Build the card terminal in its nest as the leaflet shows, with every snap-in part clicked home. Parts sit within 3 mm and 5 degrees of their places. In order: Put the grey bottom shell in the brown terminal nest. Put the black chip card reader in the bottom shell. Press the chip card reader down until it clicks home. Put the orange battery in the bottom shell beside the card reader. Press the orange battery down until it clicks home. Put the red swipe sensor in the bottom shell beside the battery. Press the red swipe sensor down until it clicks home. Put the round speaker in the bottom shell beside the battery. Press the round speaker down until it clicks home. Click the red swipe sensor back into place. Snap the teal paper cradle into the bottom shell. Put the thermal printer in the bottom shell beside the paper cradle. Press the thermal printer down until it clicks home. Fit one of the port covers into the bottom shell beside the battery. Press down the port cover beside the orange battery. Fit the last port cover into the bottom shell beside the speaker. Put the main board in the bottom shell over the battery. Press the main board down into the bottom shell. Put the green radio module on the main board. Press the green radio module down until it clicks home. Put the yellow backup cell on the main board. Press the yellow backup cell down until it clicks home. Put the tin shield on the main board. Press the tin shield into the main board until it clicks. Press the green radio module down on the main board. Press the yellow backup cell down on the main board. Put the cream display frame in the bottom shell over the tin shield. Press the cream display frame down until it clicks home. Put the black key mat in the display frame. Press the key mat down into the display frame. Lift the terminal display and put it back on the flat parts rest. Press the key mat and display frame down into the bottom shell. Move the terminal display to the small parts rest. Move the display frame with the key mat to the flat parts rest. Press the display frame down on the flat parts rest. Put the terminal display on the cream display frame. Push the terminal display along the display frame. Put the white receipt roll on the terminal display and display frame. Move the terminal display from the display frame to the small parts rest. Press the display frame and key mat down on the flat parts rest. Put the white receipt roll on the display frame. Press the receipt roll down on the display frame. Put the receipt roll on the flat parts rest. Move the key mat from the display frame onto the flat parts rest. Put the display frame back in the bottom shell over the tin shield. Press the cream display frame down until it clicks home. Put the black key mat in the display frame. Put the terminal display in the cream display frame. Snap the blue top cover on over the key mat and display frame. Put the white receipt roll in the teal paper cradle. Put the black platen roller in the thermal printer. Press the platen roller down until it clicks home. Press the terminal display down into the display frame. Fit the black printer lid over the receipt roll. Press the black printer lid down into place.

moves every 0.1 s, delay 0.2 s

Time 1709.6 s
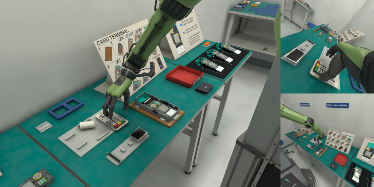C535 R480639419488598484438481424074t515502624i524592626m506592626r490540566e528536424

R500499499
Rt506503501i500504499m500501500
Rt532521499i500514497m500512500r500499509
Rt553547486i502535485m499528498r498510536
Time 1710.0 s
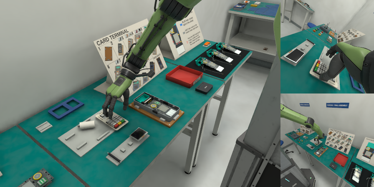C535 R480639419488598484438481424074t515502624i524592626m506592626r490540566e527536424

Rt548568467i502541477m498547486r495554553
Rt513575455i502533477m498541482r493597525
Rt486558462m499528481r495591491
Rt483530480i500507493m500509492r499541484
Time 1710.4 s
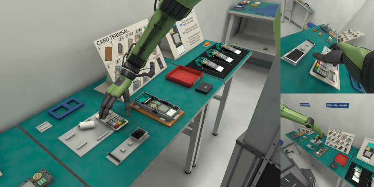C535 R480639419488598484438481424057t576560603i526632607m505633618r486572618e527536424

Rt489509495i500493506m500500499r500510492
Rt499494507i498450522m500473517r500491507
Rt498482517i495410501m500418512r503444516
Rt488472523i495417460m501398470r506404489
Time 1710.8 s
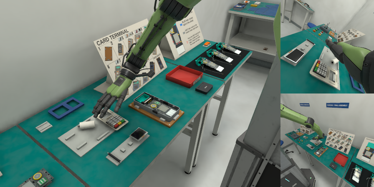C535 R480639419488598484438481424024t559602575i526636604m504646608r483638604e527536424

Rt475471519i497455449m501428443r506417448
Rt480481511i499490469m501476453r503461444
Rt490492503
Rt497496501i500500494m500500493
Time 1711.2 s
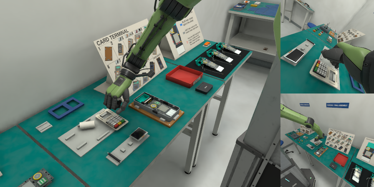C535 R480639419488598484438481424000t541572600i521542572m505539577r489537578e527536424

Rt499498501i500501496m500501495r500501495
hold
Rt499499500
hold
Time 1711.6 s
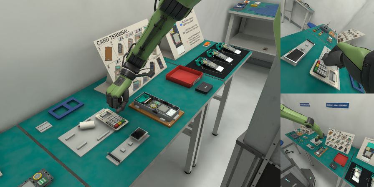C535 R480639419488598484438481424000t535566602i521542564m506540565r490537560e527536424

hold
Rt500500499
Rt502501499i500500502m500500501
Rt512509497i500503529m500497515r500498506
Rt521520490i504538554m499520551r499505537
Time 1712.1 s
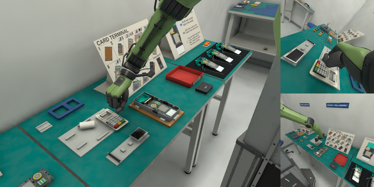C535 R480639419488598484438481424000t535565602i521542564m506540564r490538559e527536424

Rt520528481i508590536m499575557r496548561
Rt509529475i507594501m499608522r494597538
Rt500520480i501558479m500584489r494594501
Rt498510488r496553481
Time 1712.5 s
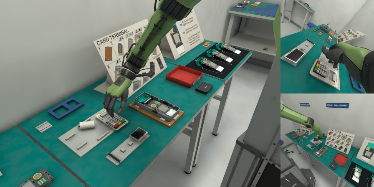C535 R480639419488598484438481424000t559589589i527607619m504587627r488563616e527536424

Rt496504497i499506494m500511491r499516488
Rm500507493r499509492
Rt498501501m500506494r500506493
Rt500500501
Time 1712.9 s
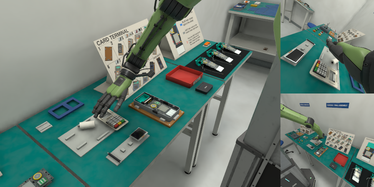C535 R480639419488598484438481424027t556604573i527643598m504649607r483639603e527536424

Rr500501498
hold
Rt501500500
R497498498499500500500
R490496493497501501500t501499500
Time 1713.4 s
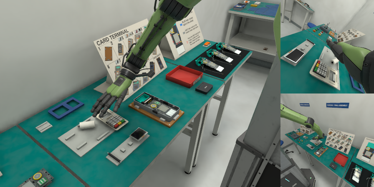C535 R480639419488598484438481424029t556604574i527643597m504653602r483645597e527536424

R481494487495501502500t499500500
R473490481493501503500t498501501
R467487477491501503500
R466484475490502503500
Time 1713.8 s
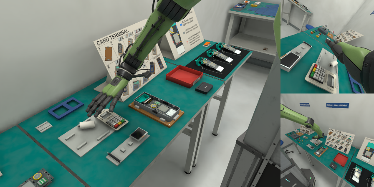C535 R475637415487597479438476426030t558603574i527643597m504653602r483645597e526536423

R466483476490501502500t501500500
R467481476490500502500t500500499
R468481477490500502500t501500500
R469478477490501503500t499501500
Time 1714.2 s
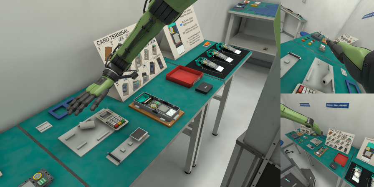C535 R460630404483593466438464431030t557604574i527643597m504653602r483645597e520538420

R472479480491500503500
R478482484492500502500t499500500
R486489490495500501500
hold
